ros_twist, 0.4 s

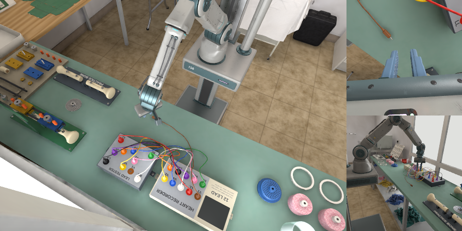R 574 -103 163, -13 -24 -96, 88 -47 0, 22. Base. Camera 951 207 958, -46 -21 -86, -49 87 5

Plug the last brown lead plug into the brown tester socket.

twist: {linear: {x: -0.094, y: 0.093, z: -0.070}, angular: {x: -0.83, y: 0.27, z: 0.62}}
gripper: {position: 0.022}
cmd_vel: {linear: {x: 0.000, y: 0.000}, angular: {z: 0.000}}
